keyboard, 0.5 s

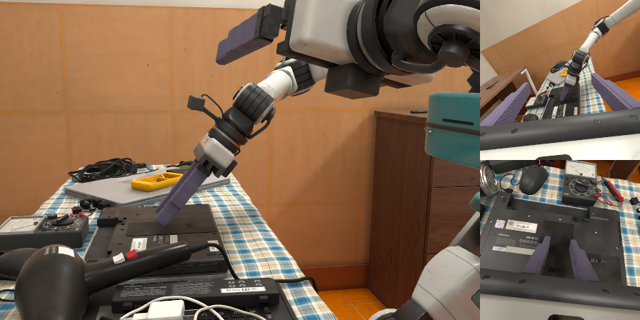R -138 237 804, -63 77 -10, -16 0 99, 41. L 48 -17 521, -37 12 92, 91 22 34, 128. Camera 293, 0 17 99, 100 0 0

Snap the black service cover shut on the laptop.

R> d19 f5 w37 x21
